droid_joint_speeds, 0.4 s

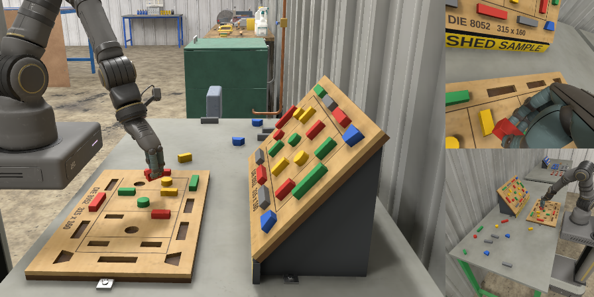R joints -61 26 -80 140 54 15 -3, 382 -108 82, 2 23 -97, 54 -82 -18, 10, tips 13 25 104, 19 47 106, 3 49 105. Torso joints 592. Base. Camera 564 -933 433, -4 94 -34, 100 4 -1

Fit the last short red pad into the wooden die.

[0.33, 0.56, -0.02, -0.14, 0.07, 0.23, 0.47, 1.00, 0.000, 0.000, 0.000, 0.000, 0.000, 0.000, 0.000, 0.000, 0.000, 0.002, 0.000, 0.000, 0.000]
